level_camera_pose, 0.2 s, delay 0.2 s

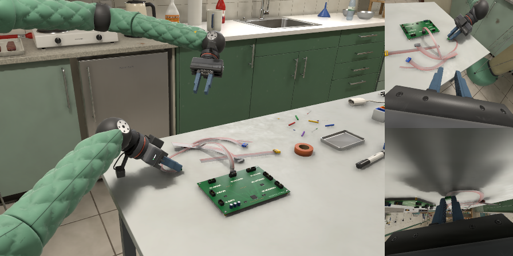R -43 515 820, 72 62 31, -51 17 85, 13. L 34 389 1110, -23 61 -76, -96 0 29, 28. Camera 536, 0 43 90, 100 -1 0
R489629455572562531449517585013 L509597528477561424404500529028

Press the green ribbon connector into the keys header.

R489623455572562531449517585000
